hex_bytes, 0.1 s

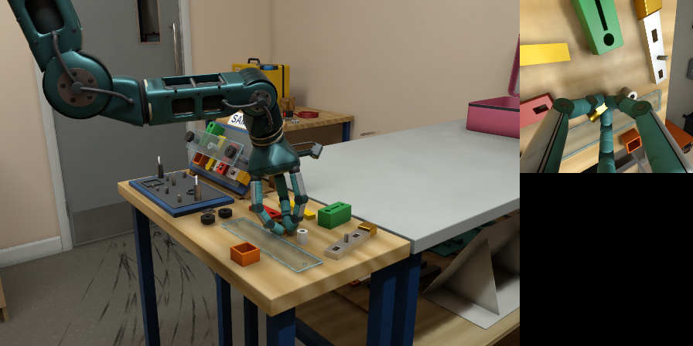R 44 323 741, 20 93 -30, -14 -28 -95, 6, tips 0 -12 152, 5 3 151, -14 8 152. Base. Camera 1192, 0 29 96, 100 1 0

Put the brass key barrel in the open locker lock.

8028057F5800800800FFF800800800800800800800800800800800800
